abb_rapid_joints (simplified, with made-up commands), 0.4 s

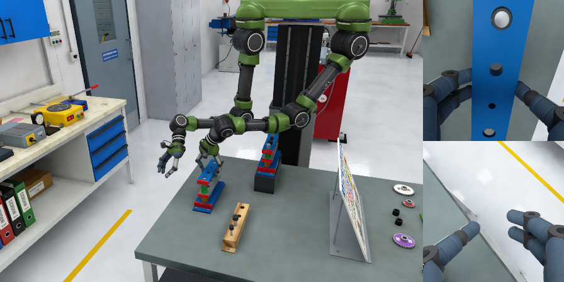R joints 45 -1 102 46 -79 66, 489 -506 992, 47 -34 -82, -57 -82 1, 33, tips 0 -25 145, 12 24 147, -12 25 147. L joints -52 32 65 25 -66 138, 435 -306 1006, -1 1 -100, 0 -100 -1, 43, tips 0 31 144, 12 -29 146, -12 -29 146. Torso joints 783. Base. Camera 1632 105 1760, -85 -29 -43, -31 95 -1
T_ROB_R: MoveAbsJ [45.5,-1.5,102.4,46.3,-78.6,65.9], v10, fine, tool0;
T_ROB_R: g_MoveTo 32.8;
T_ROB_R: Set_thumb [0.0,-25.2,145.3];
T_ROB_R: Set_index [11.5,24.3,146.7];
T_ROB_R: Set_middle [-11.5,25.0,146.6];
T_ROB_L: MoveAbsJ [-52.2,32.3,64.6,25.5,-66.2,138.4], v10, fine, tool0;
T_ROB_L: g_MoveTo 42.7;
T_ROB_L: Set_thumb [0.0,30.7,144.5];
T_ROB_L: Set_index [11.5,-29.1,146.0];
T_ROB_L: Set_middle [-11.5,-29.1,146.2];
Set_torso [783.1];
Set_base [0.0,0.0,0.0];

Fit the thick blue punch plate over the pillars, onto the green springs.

T_ROB_R: MoveAbsJ [45.5,-1.6,102.5,46.3,-78.5,65.9], v10, fine, tool0;
T_ROB_R: g_MoveTo 32.9;
T_ROB_R: Set_thumb [0.0,-25.3,145.3];
T_ROB_R: Set_index [11.5,24.5,146.6];
T_ROB_R: Set_middle [-11.5,24.4,146.6];
T_ROB_L: MoveAbsJ [-52.3,32.2,60.9,26.3,-62.6,136.5], v60, fine, tool0;
T_ROB_L: g_MoveTo 27.7;
T_ROB_L: Set_thumb [0.0,-13.5,123.2];
T_ROB_L: Set_index [11.5,8.6,128.8];
T_ROB_L: Set_middle [-11.5,8.6,128.9];
Set_base [0.1,0.0,0.0];
